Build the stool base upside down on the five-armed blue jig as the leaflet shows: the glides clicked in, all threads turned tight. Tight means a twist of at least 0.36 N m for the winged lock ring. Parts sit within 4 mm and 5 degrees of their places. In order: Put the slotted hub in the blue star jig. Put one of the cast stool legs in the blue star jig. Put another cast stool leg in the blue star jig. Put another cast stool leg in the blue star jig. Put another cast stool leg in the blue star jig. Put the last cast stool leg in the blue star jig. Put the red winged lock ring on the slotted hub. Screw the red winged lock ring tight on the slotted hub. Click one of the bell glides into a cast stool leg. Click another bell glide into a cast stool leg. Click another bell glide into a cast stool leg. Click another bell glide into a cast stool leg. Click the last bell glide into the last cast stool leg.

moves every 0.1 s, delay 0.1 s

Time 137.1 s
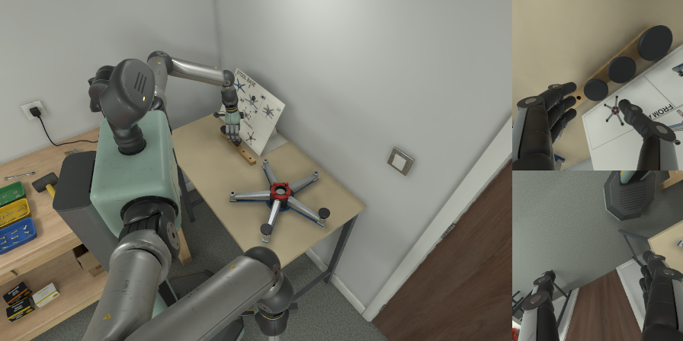C548 R508710306499600500487500599126t500425645i523574647m500574647r477574647e454613261 L475766552508600498519500598063t500541645i523460646m500460647r477460646e405660536

L500499497
hold
hold
L499505499
L498511499
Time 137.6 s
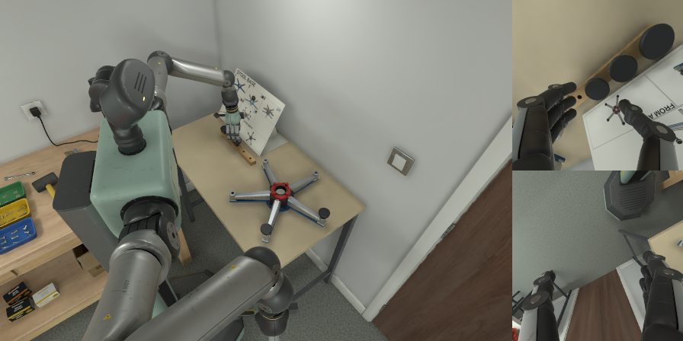C548 R508710306499600500487500599126t500425645i523574647m500574647r477574647e454613261 L475766552509600498519500598063t500541645i523460646m500460647r477460646e406660536

L498516499
L499518500t500498500i500502500m500502500r500502500
L499516499t500495500i500505500m500505500r500505500
L499511499t500491500i500509500m500508500r500509500
L499505499t500489500i500511500m500511500r500511500
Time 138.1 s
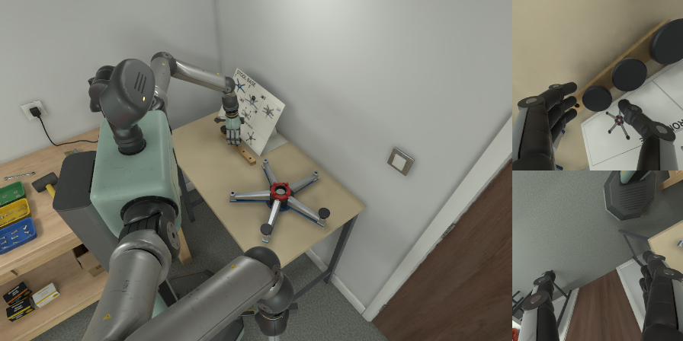C548 R508710306499600500487500599126t500425645i523574647m500574647r477574647e454613261 L475775552508600498519500598058t500539645i523463646m500462647r477463646e409662537

Lt500488500i500511500m500512500r500511500
Lt500488500i500512500m500512500r500512500
Lt500499500i500507500m500501499r500508500
Lt500489497i500503499m500508498r500503499
Lt500477491i500506497m500515495r500506497
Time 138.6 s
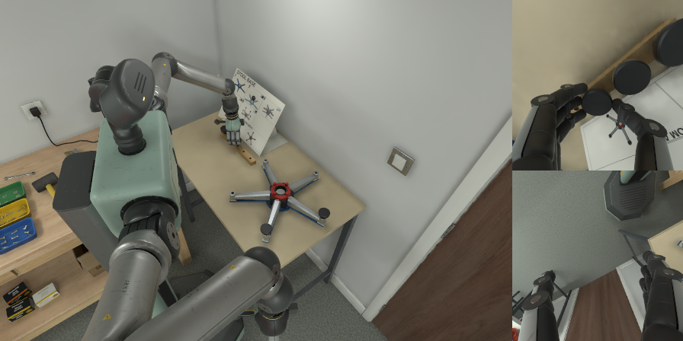C548 R508710306499600500487500599126t500425645i523574647m500574647r477574647e454613261 L474775552509600499519500598044t500531645i523478647m500469647r477478647e409662537

L499499500t500468486i500511495m500521494r500511495
Lt500470487i500511496
Lt500470487i500513496m500525493r500514496
Lt500471488m500526493
Lr500513496
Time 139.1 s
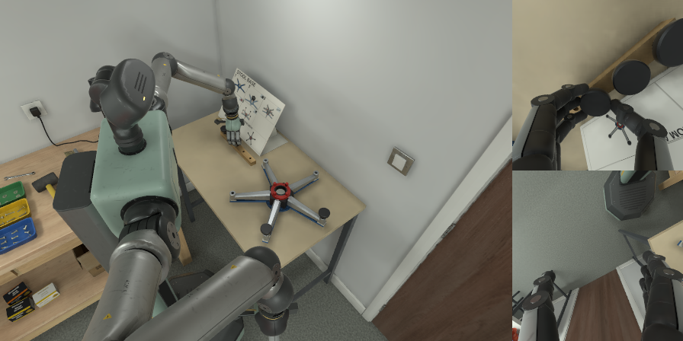C548 R508710306499600500487500599126t500425645i523574647m500574647r477574647e454613261 L474776552509600499519500598041t500527644i523479645m500468647r477478645e409662537

hold
L499495500
L499488500
L499477499
L499465499
L507460495500499500500
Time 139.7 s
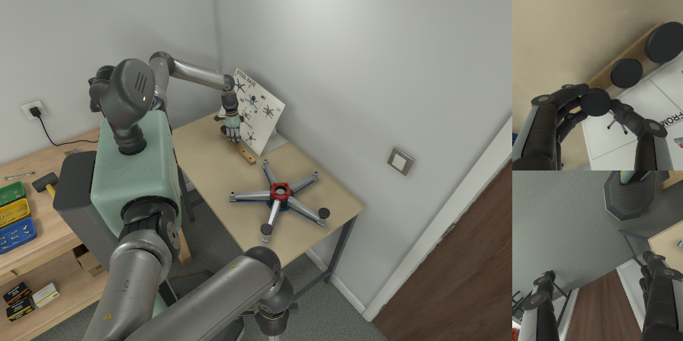C548 R508710306499600500487500599126t500425645i523574647m500574647r477574647e454613261 L474769552509600499519500598041t500527644i523479645m500468647r477478645e407661537

L519463488501499499500
L533472481502498498500
L541486476503498497500
L545495473503498497500
L545497472503498497500e538496500
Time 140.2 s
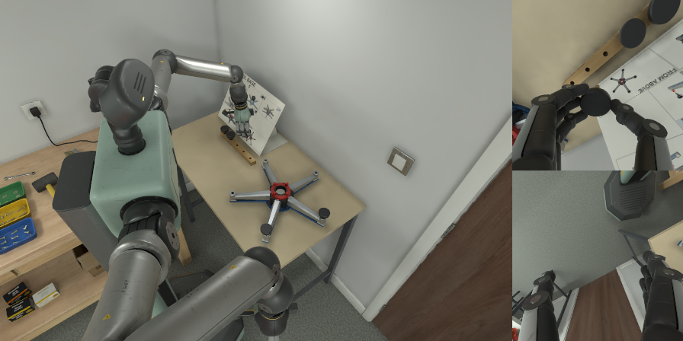C548 R508710306499600500487500599126t500425645i523574647m500574647r477574647e454613261 L493755542513599503515495599041t500527644i523479645m500468647r477478645e415659537

L544497473503497497500e541495499
L544496473502497497500
L545497473501498497500
L546498473501498498500
L545499473500498499500
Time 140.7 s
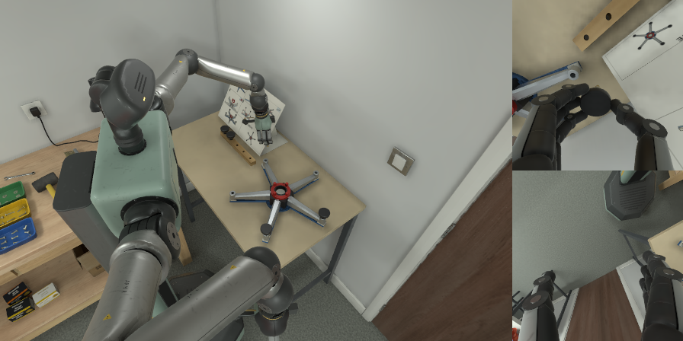C548 R508710306499600500487500599126t500425645i523574647m500574647r477574647e454613261 L518754527517598507510491599041t500527644i523479645m500468647r477478645e438658534

L545499474499498500500
L545499474499498501500
L545500473498498501500e552499475
L545500474497498501500
L546500474497498502500
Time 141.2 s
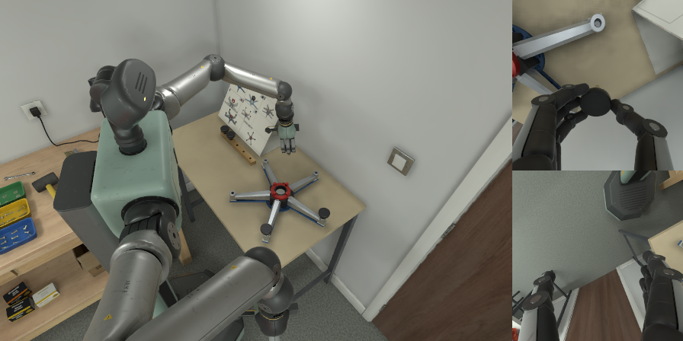C548 R508710305499600500487500599126t500425645i523574647m500574647r477574647e454612261 L544754513515599504507495600041t500527644i523479645m500468647r477478645e465658521

L545501474496498503500
L545502474496498503500
L540505477496498503500e548506441
L533508481497498502500e542510438
L526508486498498501500e532514440
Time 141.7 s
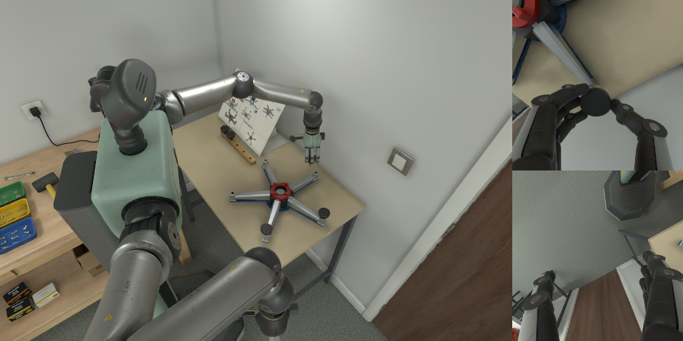C548 R508710305499600500487500599126t500425645i523574647m500574647r477574647e454612261 L567757500509600497503503600041t500527644i523479645m500468647r477478645e490662492

L513511492
L506509497
L500505501
hold
hold
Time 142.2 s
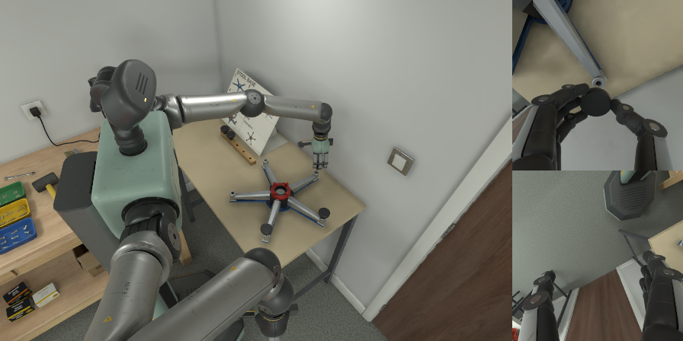C548 R508710305499600500487500599126t500425645i523574647m500574647r477574647e453613261 L572761497508600496502504600041t500527644i523479645m500468647r477478645e496667480

Lm500526492r500512497
hold
hold
L495499501
hold
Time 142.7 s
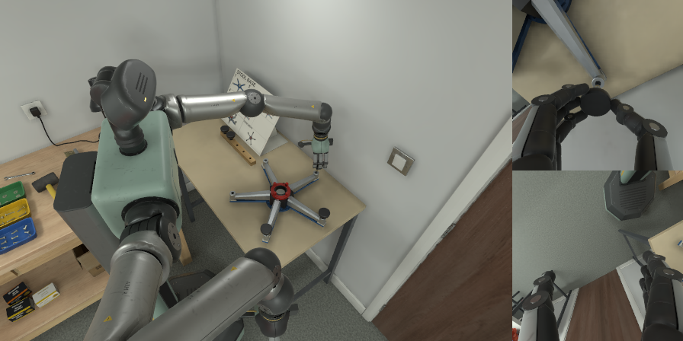C548 R508710305499600500487500599126t500425645i523574647m500574647r477574647e453613261 L572761497508600496502503600041t500527644i523479645m500468647r477478646e496667480

hold
hold
hold
hold
hold
hold
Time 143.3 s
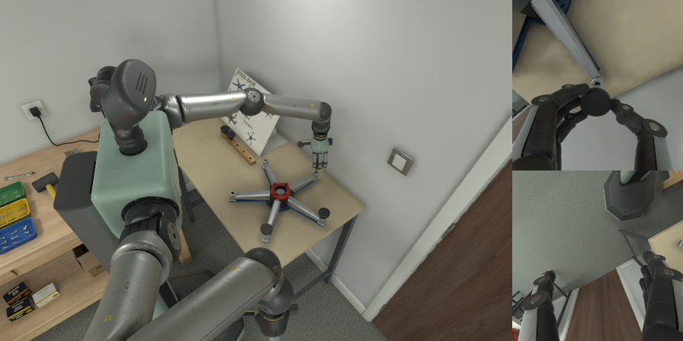C548 R508710305499600500487500599126t500425645i523574647m500574647r477574647e453613261 L572761498508600496502503600041t500527644i523479645m500468647r477478646e495667481

L496498500
hold
L497499500
L497502500
L497504500499500499500
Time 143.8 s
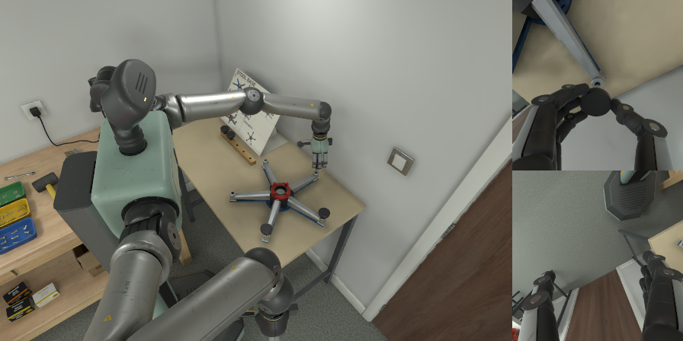C548 R508710305499600500487500599126t500425645i523574647m500574647r477574647e453613261 L571761498508600496502503600041t500527644i523479645m500468647r477478646e495667481

L497505500
L497505501i500512497m500527491
L497506501
L497507500
L497510500
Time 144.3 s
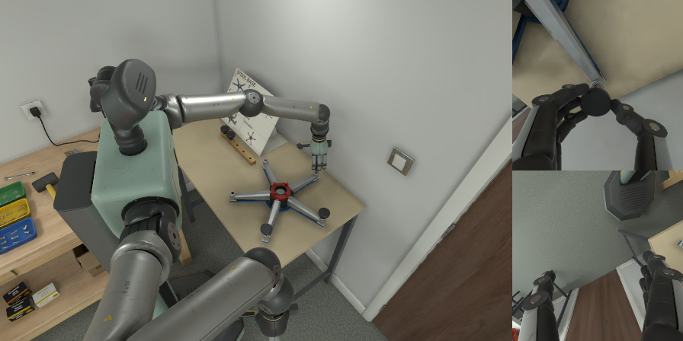C548 R508710305499600500487500599126t500425645i523574647m500574647r477574647e453613261 L571765498509599496502504600040t500527644i523479646m500468647r477478646e495669481

L497512500
L498512500
L497511500
L497510500
L497513500
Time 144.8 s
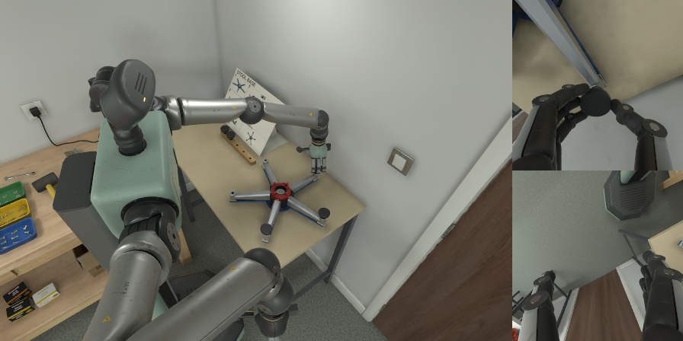C548 R507710305499600500487500599126t500425645i523574647m500574647r477574647e454613261 L572769498510599496502504600040t500527643i523479645m500468646r477479646e496674476

L496514500t500470488i500512496m500523495r500512496
L497512500
L496507500
L496501500
L496497501
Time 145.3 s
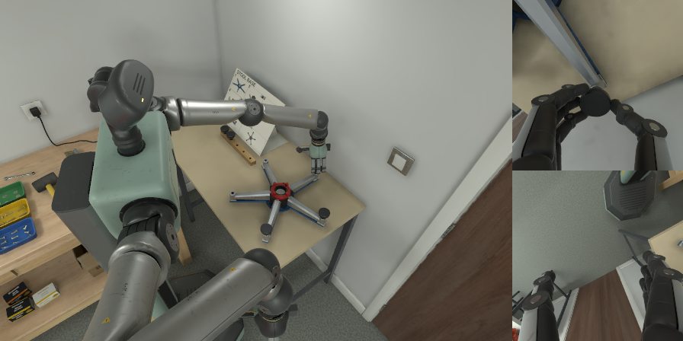C548 R508710305499600500487500599126t500425645i523574647m500574647r477574647e454613261 L571769498510599496503504600041t500526643i523479645m500467647r477478646e496674477

L496493501
L496492501
hold
hold
hold
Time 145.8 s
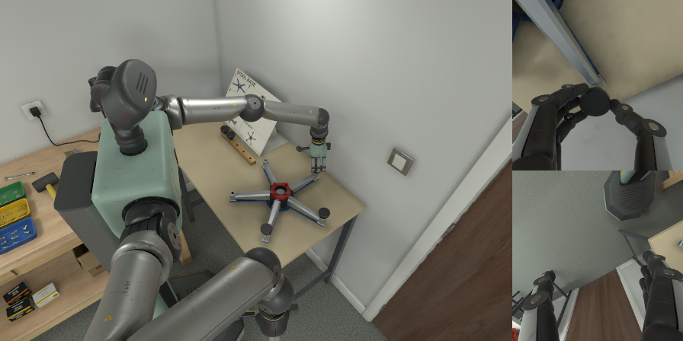C548 R508710305499600500487500599126t500425645i523574647m500574647r477574647e453613261 L571768498509599496502504600041t500526644i523478646m500467647r477478646e495672479

L497499500t500476491i500511496m500520495r500511496
L497501500t500491498i500504499m500508499r500504499
Lt500501500i500499500m500500501r500500501
Lm500499500r500499500
hold
L496500500t500500499i500499500m500499500r500499500
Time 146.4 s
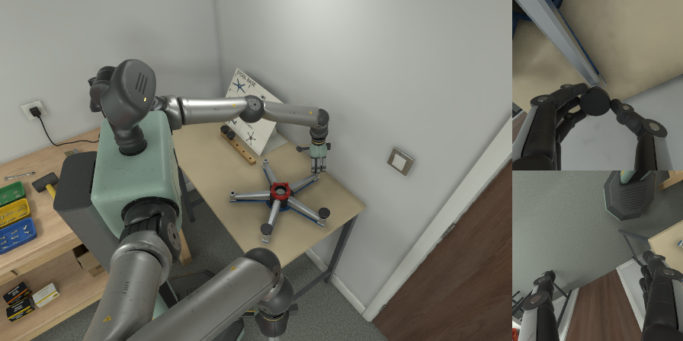C548 R508710305499600500487500599126t500425645i523574647m500574647r477574647e453613261 L571769498509599496502504600045t500528644i523476646m500465648r477476647e495673478

Lt500502500i500497500m500498500r500498500
Lt500507500i500491500m500494499r500491500
Lt500512501i500484500m500492499r500484500
L497499500t500512501i500487500
Lt500503501i500497500m500502500r500497500
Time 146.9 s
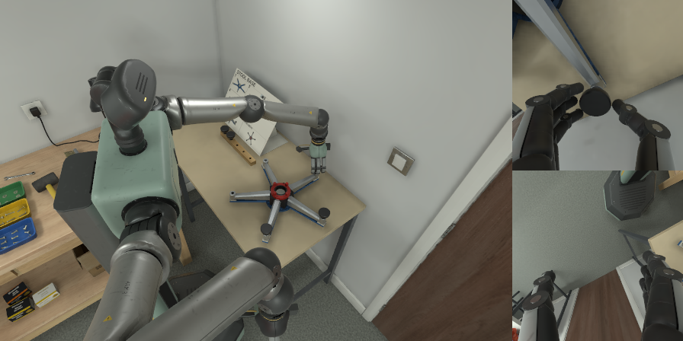C548 R508710305499600500487500599126t500425645i523574647m500574647r477574647e453613261 L571769498509599496502504600059t500536644i523465646m500459647r477465647e495673479

L497493500t500502500i500499500m500501500r500499500
L496483501t500503500i500498500m500499500r500498500e500491505
L489477505500497500500m500498500e492484525
L481476509500494500500m500499500e481481544
L476474514501492499500m500501500e474482551
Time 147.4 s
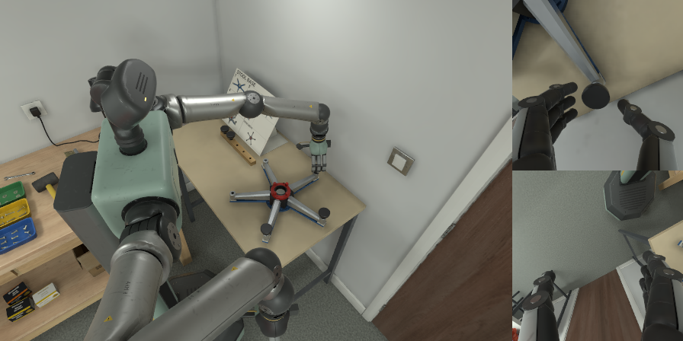C548 R508711305499600500487500599126t500425645i523574647m500574647r477574647e453613261 L569762499509600496499504600065t500541645i523461646m500458647r477461647e491666491

L467482519502489498500m500502499e467490553
L459491523502486498500
L455497525501484498500m500501500
L453498526501483498500
L453499527501483498500
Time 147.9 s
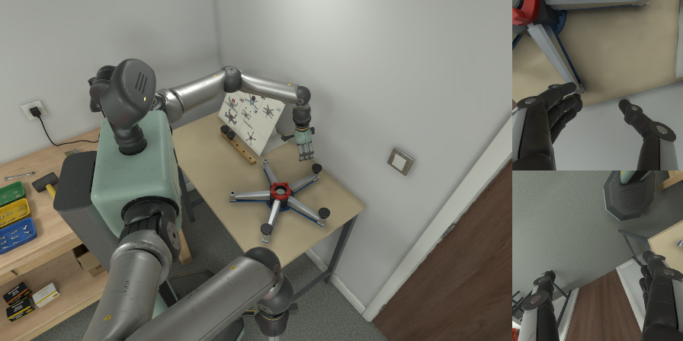C548 R508710305499600500487500599126t500425645i523574647m500574647r477574647e453613261 L549756511513599503474501597064t500542645i523461646m500460646r477460647e467663519

L453499527501483497500
L453500527501483498500
L453501527500483499500
L454501527500483499500
L454501527499483499500
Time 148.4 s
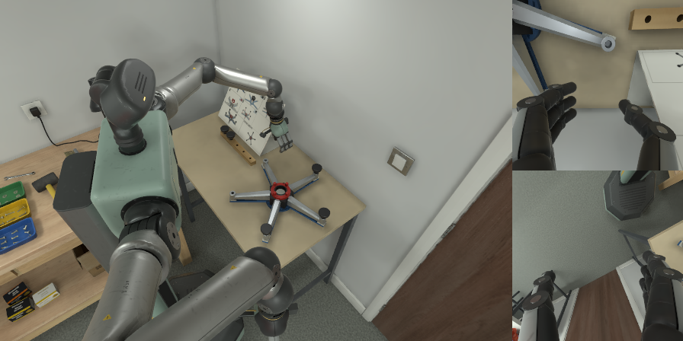C548 R508710306499600500487500599126t500425645i523574647m500574647r477574647e454613261 L524756526515598509444501583064t500542645i523461646m500460647r477460647e442664532

L454501527498483499500
L454501527498483500500
L455502526498483501500
L455502527498483501500
L455502527497483502500
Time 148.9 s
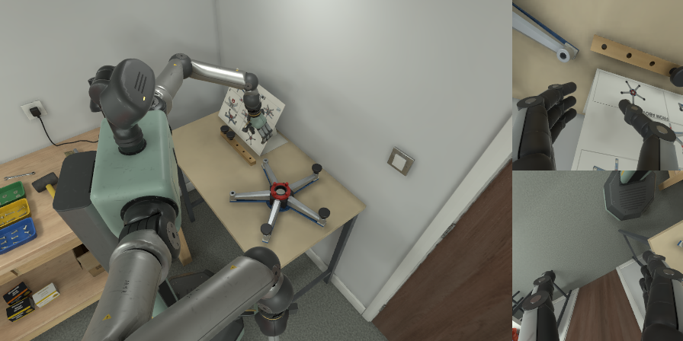C548 R508710306499600500487500599126t500425645i523574647m500574647r477574647e454613261 L499757542512599511420503560064t500542645i523461646m500460647r477460647e419662537

L454503526497483503500
L455503527498483503500
L455504527498483502500
L457506526498484502500
L461510523498485503500
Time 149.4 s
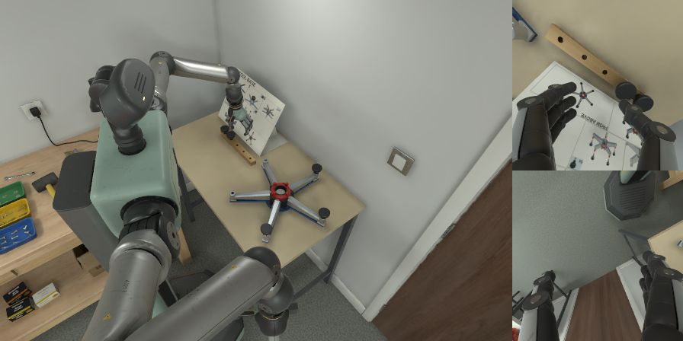C548 R508710306499600500487500599126t500425645i523574647m500574647r477574647e454613261 L474759557505599509405502532064t500542645i523461646m500460647r477460647e403660536

L473513515499490502500
L486514507499495501500
L495509502
L499503500500499500500
L499500499
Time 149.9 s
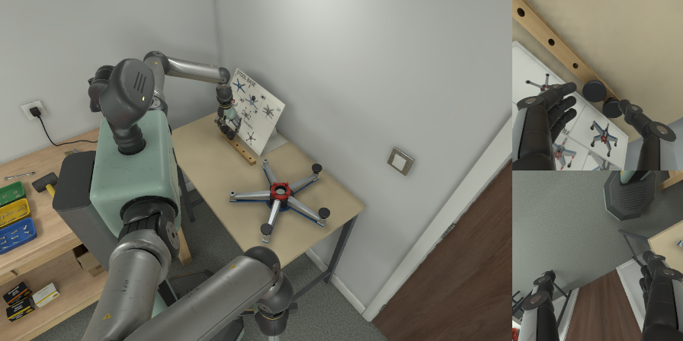C548 R508710306499600500487500599126t500425645i523574647m500574647r477574647e454613261 L464765563501600508402500519064t500542645i523461646m500460647r477460647e402660536

hold
hold
hold
hold
hold
L500499499
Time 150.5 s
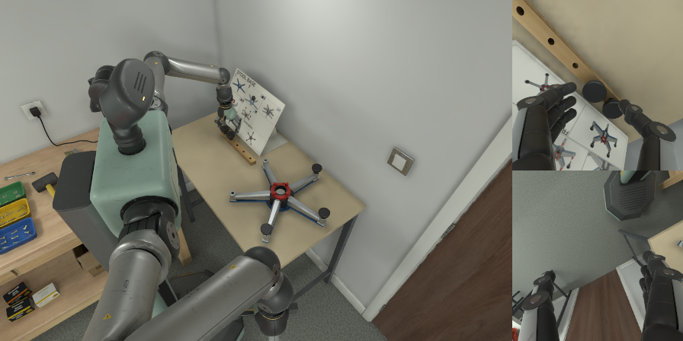C548 R508710306499600500487500599126t500425645i523574647m500574647r477574647e454612261 L464765563501600508402500519064t500542645i523461646m500460647r477460647e402660536

L501499498
L501499498
hold
hold
L500505500
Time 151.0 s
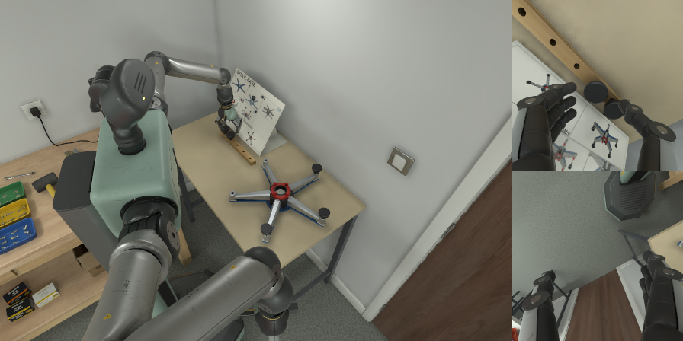C548 R508710306499600500487500599126t500425645i523574647m500574647r477574647e454612261 L465766563501600508402500519064t500542645i523461646m500460647r477460647e402660536

L501511501501500499500
L501515501
L501517500t500498500i500502500m500502500r500502500
L500515500t500495500i500505500m500505500r500505500
L499510500t500491500i500509500m500508500r500509500
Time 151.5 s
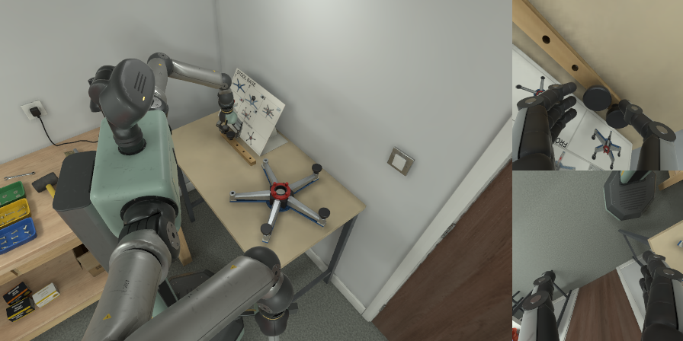C548 R508710306499600500487500599126t500425645i523574647m500574647r477574647e454613261 L466774563502600509402500519061t500540645i523462646m500461647r477462647e406662536

L499504500t500489500i500511500m500511500r500511500
L499501499t500488500i500511500m500512500r500512500
Lt500488500i500512500m500512500r500512500
Lt500499500i500504501m500501500r500504500
L499498499t500489497i500502499m500508498r500503499
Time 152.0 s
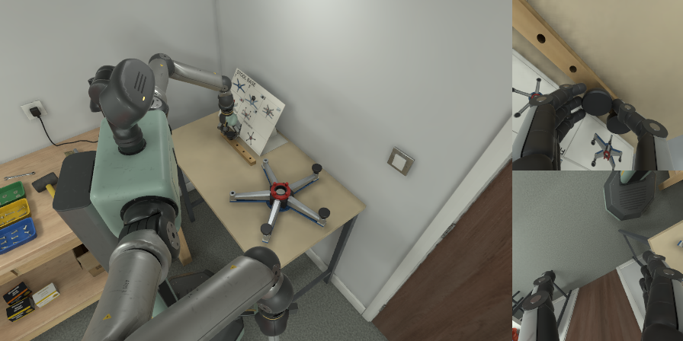C548 R508710306499600500487500599126t500425645i523574647m500574647r477574647e454612261 L465775563502600509402500519043t500531646i523477647m500469648r477477647e406663536

L500492499t500477491i500507497m500515495r500507497
L500483500t500468486i500512495m500521493r500513495
L499470499501501500500t500471487m500522493
L500461495501502500500t500470488i500511497m500526493r500516495
L502461482501507499500
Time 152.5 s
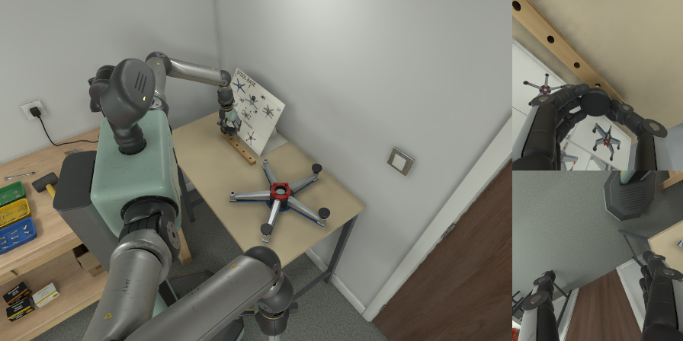C548 R508710306499600500487500599126t500425645i523574647m500574647r477574647e454612261 L466764563502600509402500520041t500527643i523480645m500468647r477477646e401660536

L504468469502513499500
L505480461503516499500
L507491457503517499500
L507497455503518499500
L507498454503518499500
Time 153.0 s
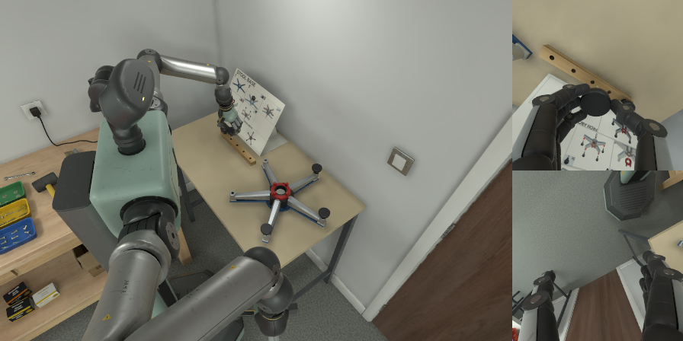C548 R508710306499600500487500599126t500425645i523574647m500574647r477574647e454612261 L470754542508599513412501548041t500527644i523480645m500468647r477477646e396658535

L505498453502518499500
L504499453501518500500
L504500451501519501500
L503501450501519501500
L502502449500518501500
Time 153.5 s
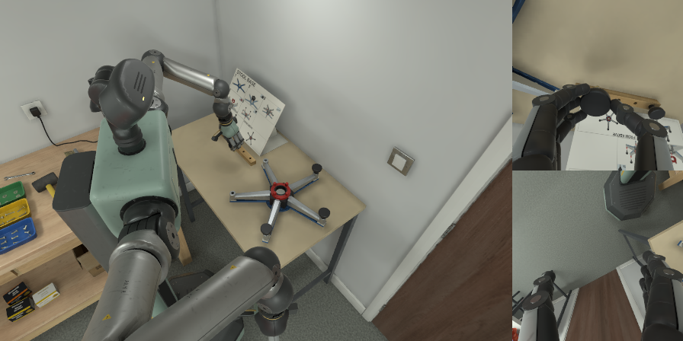C548 R508710306499600500487500599126t500425645i523574647m500574647r477574647e454612261 L473754516512598513434498575041t500527644i523480645m500468647r477477646e402660536

Re500500500 L501502448499518502500e529507503
L500503448498518502500
L499503448498518502500
L497505447497518503500
L499505448497518503500
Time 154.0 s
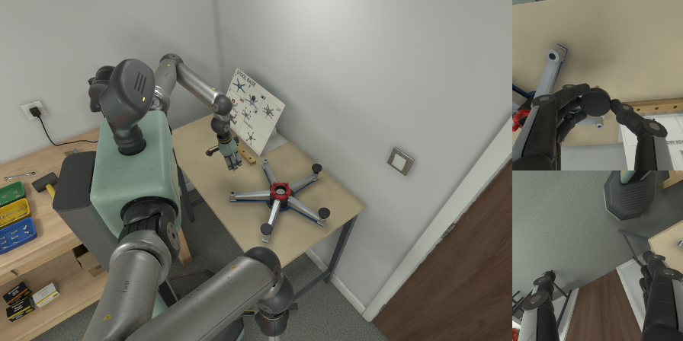C548 R508710305499600500487500599126t500425645i523574647m500574647r477574647e454612261 L473757487511599505463499593041t500527644i523480645m500468647r477477646e421665536

L499506452497516502500e545510493
L498507459497514502500e541506491
L498507471497510501500e529503491
L498507483498506500500e517503494
L498505493e507502497
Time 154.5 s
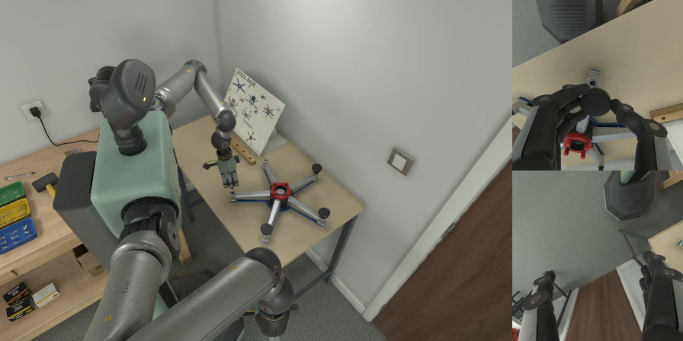C548 R508710305499600500487500599126t500425645i523574647m500574647r477574647e454613261 L473761468509600499485502599041t500527644i523480645m500468647r477477646e440668532

Lm500527492
hold
L499500500
hold
hold
hold
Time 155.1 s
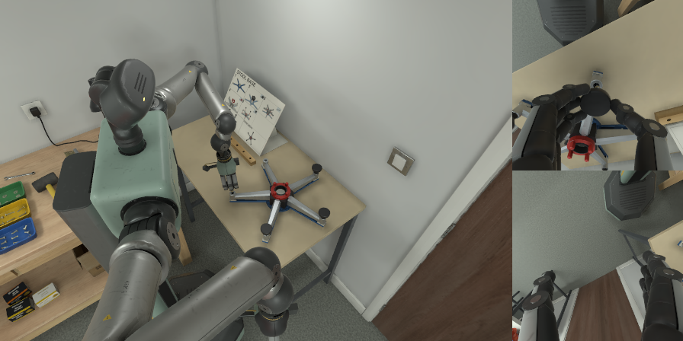C548 R508710305499600500487500599126t500425645i523574647m500574647r477574647e454613261 L473761467509600498485503599040t500527644i523480645m500468647r477477646e440669532

L498499501
hold
hold
hold
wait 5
L501502499499500502500
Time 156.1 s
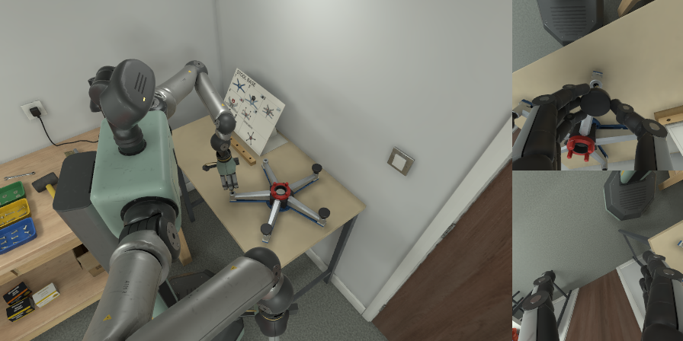C548 R508710305499600500487500599126t500425645i523574647m500574647r477574647e454612261 L473761467509600498485503599040t500527644i523480645m500468647r477477646e440669532

L502504499498500503500
L502505499
L500505500
L499506500
L498507499
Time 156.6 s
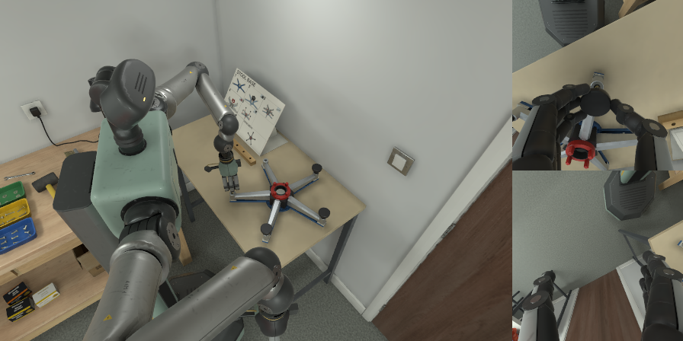C548 R508710305499600500487500599126t500425645i523574647m500574647r477574647e454613261 L474764467506600497485504599040t500527644i523480645m500468647r477477646e440670532

L498510499
L499512500
L500513500
L499512500
L499511500t500470487m500523494r500514495
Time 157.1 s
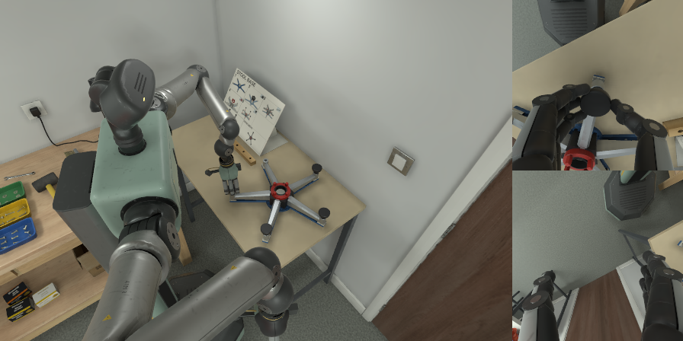C548 R508710305499600500487500599126t500425645i523574647m500574647r477574647e454612261 L473770467507600497485504599040t500527644i523480645m500468647r477478645e441673531

L499513500
L499513500
L499512500
L499506500
L499500500
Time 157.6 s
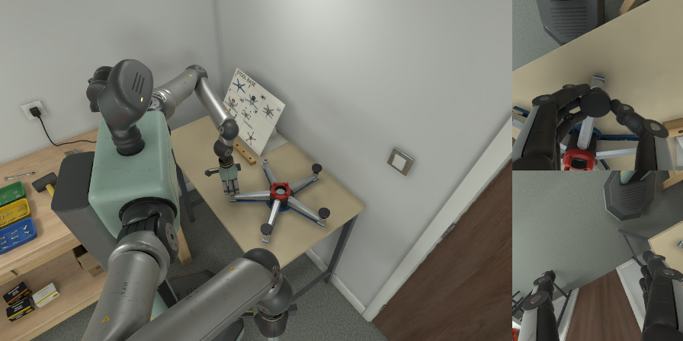C548 R507710305499600500487500599126t500425645i523574647m500574647r477574647e454613261 L473770467507600497485504599040t500527643i523480645m500468646r477478645e440673532

L499496499
L499493499
hold
hold
hold
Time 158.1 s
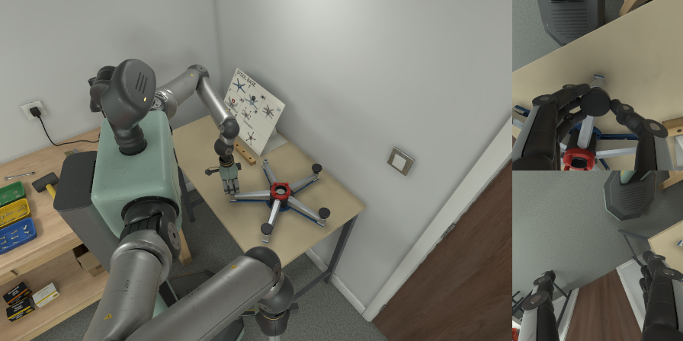C548 R508710306499600500487500599126t500425645i523574647m500574647r477574647e454613261 L473769467506600497485504599041t500527643i523480645m500468647r477477645e441672532

hold
L499499499t500477492i500508497m500518496r500511497
L499502499t500492498i500503499m500506499r500504499
Lt500501500i500499500m500499500r500499500
hold
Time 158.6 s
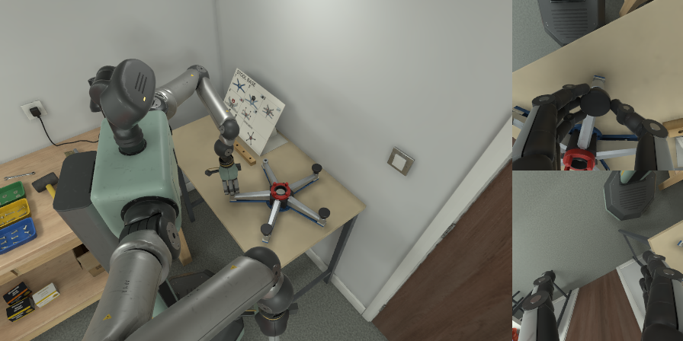C548 R508710305499600500487500599126t500425645i523574647m500574647r477574647e454612261 L473769466506600497485504599043t500528644i523479645m500467647r477476646e441673531

Li500499500m500499500r500499500
Lt500500499i500499500r500499500
Lt500502500i500497500m500497500r500497500
L499497501t500501500m500498500r500498500
L499489501t500505500i500492500m500495500r500493500
L498480505501499500500t500509501i500483501m500493500r500489501
